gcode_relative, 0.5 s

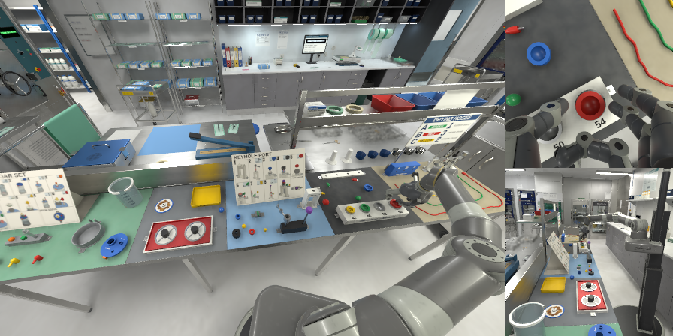R 725 -486 86, 32 -6 -95, -20 -98 0, 65, tips 0 -45 176, 30 54 178, 0 43 178, -30 -25 119. Base. Camera 21 173 838, 71 16 -68, 21 -98 0

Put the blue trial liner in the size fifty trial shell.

G91 G1 X68.1 Y53.1 Z26.3 A-0.9 B-3.5 C-8.7 S64.2
